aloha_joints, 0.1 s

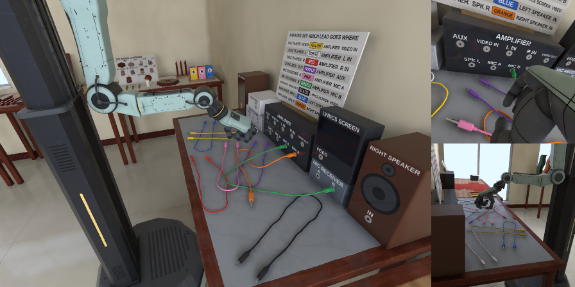R joints 15 -13 105 4 -51 20, 506 -61 870, 15 25 -96, 86 -51 1, 11, tips 22 35 128, 23 78 130, 8 52 90, -14 48 80. Torso joints 803. Base. Camera 164 -809 1310, 25 84 -49, 94 -32 -6
[0.255, -0.231, 1.824, 0.073, -0.890, 0.354, 0.10, 0.022, 0.035, 0.128, 0.023, 0.078, 0.130, 0.008, 0.052, 0.090, -0.014, 0.048, 0.080, 0.803, 0.000, 0.000, 0.000]

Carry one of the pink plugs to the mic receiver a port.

[0.257, -0.228, 1.821, 0.076, -0.891, 0.352, 0.10, 0.022, 0.035, 0.128, 0.023, 0.078, 0.130, 0.008, 0.052, 0.090, -0.014, 0.048, 0.080, 0.803, -0.009, 0.000, 0.042]
